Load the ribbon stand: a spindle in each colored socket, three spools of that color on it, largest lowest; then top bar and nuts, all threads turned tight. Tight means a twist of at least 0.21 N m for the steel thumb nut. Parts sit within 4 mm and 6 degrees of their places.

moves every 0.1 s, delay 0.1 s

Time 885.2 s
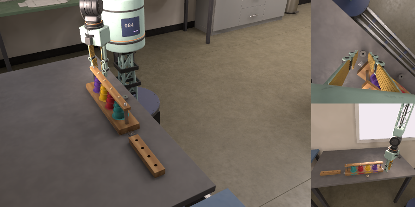C533 R427679597500600500588500452044e430478613

R499512500
R500507500
R500503500
hold
hold
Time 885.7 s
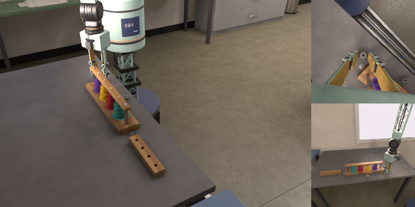C533 R427684597500600500588500452044e429482610

R500500500500500500460
R500500500500500500460
R500500500500500500460
R500500500500500500469
R500498500
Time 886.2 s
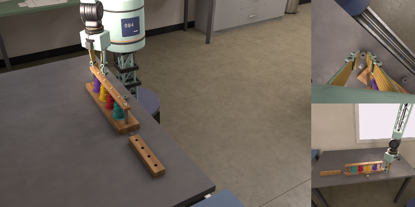C533 R427684597500600500588500452029e429482610

R500490500
R500479499
R500466495500499500500
R499456491500498500500
R499452487501497500500
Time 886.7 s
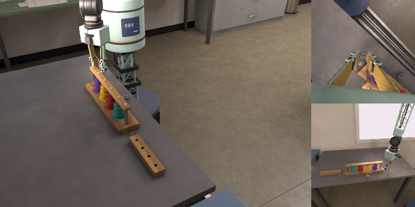C533 R427676596500600499588500452029e430475616

R498453484501497500500
R498459482501497500500
R498466482501496500500
R497477475500495500500
R496487469500494500500
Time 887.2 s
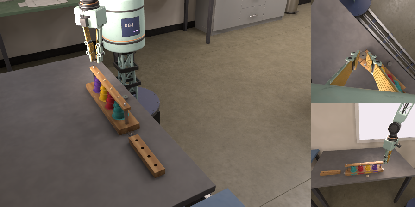C533 R426652587500600500591500458029e432458631

R497498473500494500500
R498506482499496500500
R499507491
hold
R500499500499500500500
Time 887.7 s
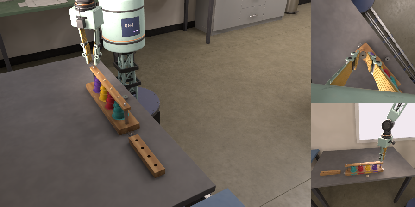C533 R425651576500600501594500465029e432461628

hold
R500501500
R500504500
R499507499
R499509499
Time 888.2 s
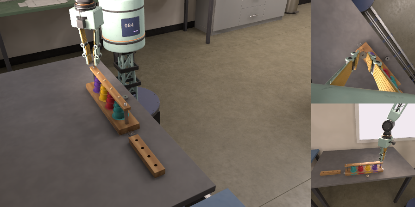C533 R425652576500600500594500465029e432461627

R500509499
hold
R500502500
hold
hold
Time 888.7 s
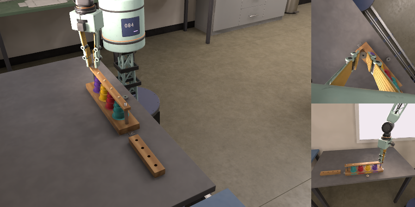C533 R424654576500600500594500465029e432463626

R500502500500508500500
R500502500500517500500
R500502500500527500500
R500502500500535500500
R500502500500540500500
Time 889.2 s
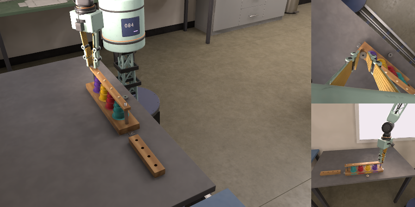C533 R424654576500600500583500444029e432463626

R500502500500541500500
R500502500500540500500
R500502500500540499500
R500502500500540500500
R500502500500541500500
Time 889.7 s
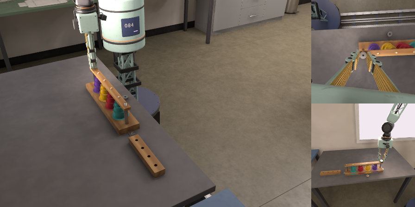C533 R424654576500600500522500403029e432463626

R501502500500540500500
R500502500500540499500
R500501499500540499500
R500501499500541501500
R500501499500540501500
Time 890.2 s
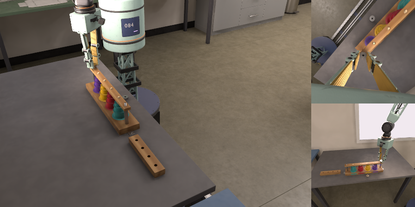C533 R424654576501600500449500414029e431463626

R500501499499540500500
R500501499499540499500
R500501499500540500500
R500501499500541500500
R500501499500541500500
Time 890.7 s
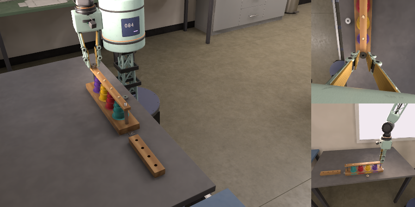C533 R424654576500600500404500473029e432463626

R500501499499540500500
R500501499499540500500
R500501499499540500500
R499501499500540499500
R499501499500540499500
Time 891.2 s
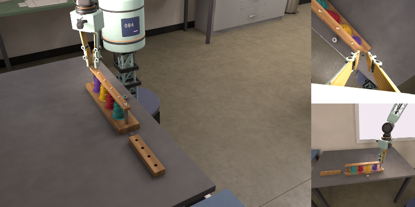C533 R425654576499600500411500546029e432463626

R499501499499540500500
R500501500499541501500
R500501500500541500500
R500501500500540499500
R500501500500540500500
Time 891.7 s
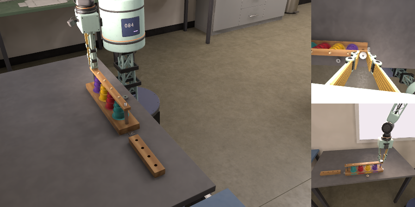C533 R425654576500600500468500595029e432463626

R500501500500540501500
R500501500500539500500
R500501500499539499500
R500500500500540500500
R500500500500540500500
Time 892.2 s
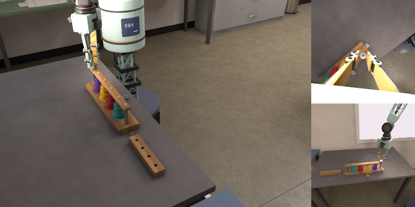C533 R424655576500600500542500591029e432463626

R500500500500539500500
R500500500500540500500
R500500499500540500500
R500500500500539500500
R500500500499534500500
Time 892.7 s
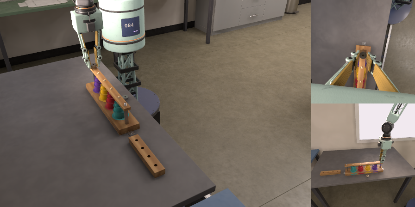C533 R424654576500600501593499536027e432463625

R500500500499520500500
R500500499
hold
hold
R500500499499500500512
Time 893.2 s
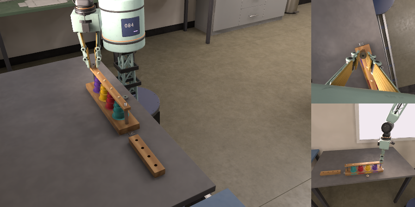C533 R424655576500600501600500505027e432463626

hold
hold
R500501501
R500500501500498500500
R500500500500491500500
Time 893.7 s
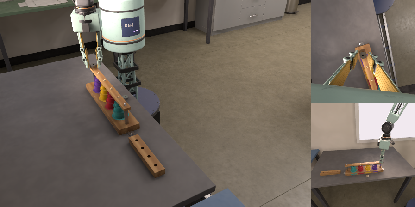C533 R424655576500600500600500505039e432463626

R500499500500482500500
R500500500500471500500
R500500500500463500500
R500500500500460500500
R500500500500460500500
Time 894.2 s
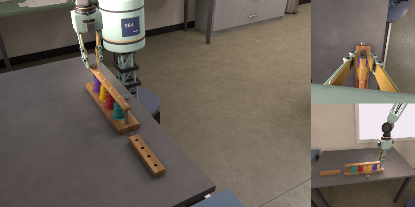C533 R424654576500600500589500545039e432463626

R500500500500459500500
R500500500500459500500
R500500500500459500500
R500500500500459500500
R500500500500459500500
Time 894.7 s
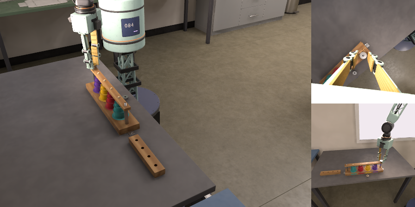C533 R424654576500600500532500595039e432463626

R500500500500459500500
R500500500500459500500
R500500500500459500500
R500500500500459500500
R500500500500459500500
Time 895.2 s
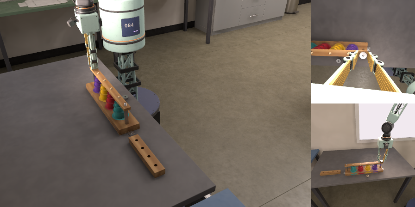C533 R424654576500600500455500589039e432463626

R500500500500459500500
R500500500500460500500
R499500500500461500500
R499500500500461500500
R500500500500461500500
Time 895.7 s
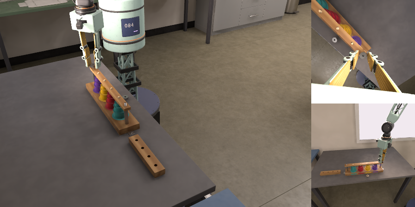C533 R424654576500600500406500533039e432463626

R501500500500461500500
R500500500500461500500
R500500500500460500500
R500500500500460500500
R500500500500461500500
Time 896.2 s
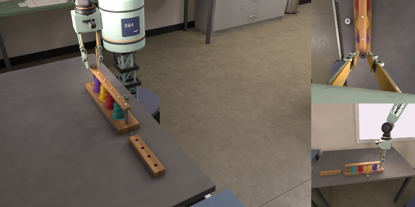C533 R424654576500600500409500459039e432463626

R500500500500461500500
R500500500500461500500
R500500500500460500500
R500500500500460500500
R500500500499461500500
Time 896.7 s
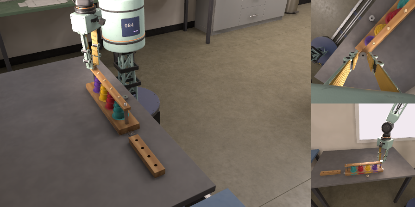C533 R424654576500600500462500408039e432463626

R500500500499461500500
R500500500500461500500
R500500500500461500500
R500500500500463500500
R499500500500476500500
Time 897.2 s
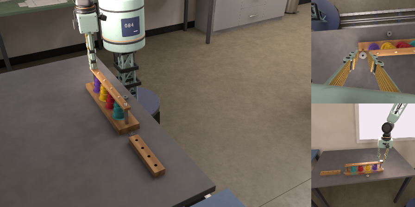C533 R425654576500600500535500406039e432463626

R500500500500491500500
hold
R500500500
R500500500500501500461
hold
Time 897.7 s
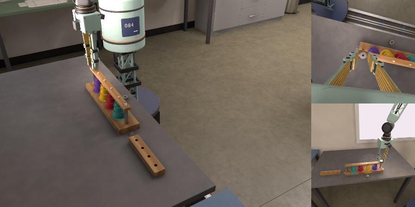C533 R424654576500600500555500416039e432463626

R500500500500500500500
hold
R500500499500501500500
R500500500500507500500
R500500500500515500500
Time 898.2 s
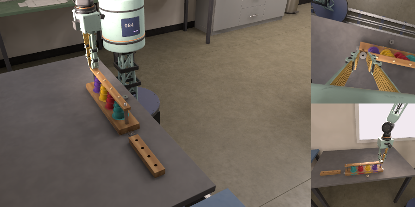C533 R424654576500600500554500416029e432463626

R500500500500526500500
R500500499500535500500
R500500499500539500500
R500500499500539500500
R500500499500539500500
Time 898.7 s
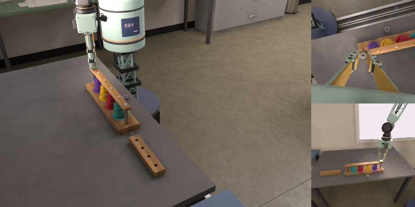C533 R424654576500600500505500400029e432463626

R500500499500540500500
R500500499500540500500
R500500499500539500500
R499500500500540499500
R499500500499540499500
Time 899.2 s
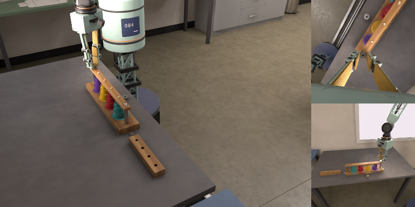C533 R425654576499600500435500424029e432463626

R499500499500540500500
R500500499501539501500
R500500499501539500500
R500500500498540500500
R500500500498540500500
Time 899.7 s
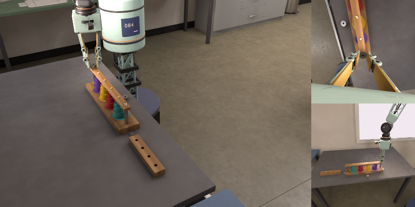C533 R424654576500600502401500489029e432464625

R500500500500540500500
R499500499501540500500
R499500500500540500500
R500500500499540501500
R500500500499540500500
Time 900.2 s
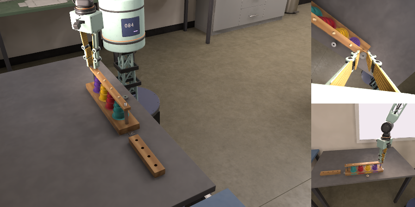C533 R424655576500600501420499560029e432463625

R500500500500540500500
R500500500500540500500
R500500500500539500500
R500500500500539500500
R500500500500540499500
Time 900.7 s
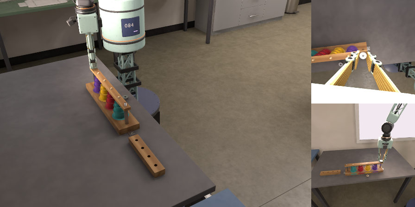C533 R424655576499600500484499599029e432463626

R500500500499540500500
R500500500500539501500
R500500499500539500500
R500499499500540500500
R500499499499540499500
